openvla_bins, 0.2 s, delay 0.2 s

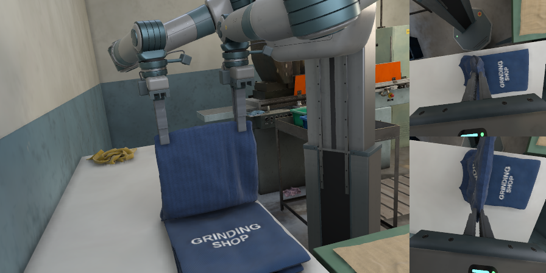R -107 5 848, 10 94 31, 24 28 -93, 9. L 99 -28 892, 10 95 31, 24 28 -93, 8. Base. Camera 1287, -11 -97 -23

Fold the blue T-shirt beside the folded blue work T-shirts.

132 142 118 130 128 128 15 132 142 117 130 128 128 7 128 128 128
